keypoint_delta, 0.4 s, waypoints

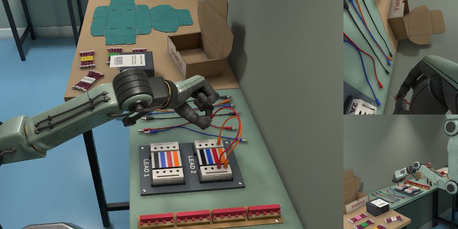R 108 540 640, 72 68 -10, 24 -11 97, 0, tips 22 44 129, 25 64 131, 9 54 75, -14 52 67. Base. Camera 633, 0 64 77, 100 -1 0

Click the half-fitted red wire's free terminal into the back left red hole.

R494528458524478533513479543t501508497i501493496m500500500r500500500 B500500500
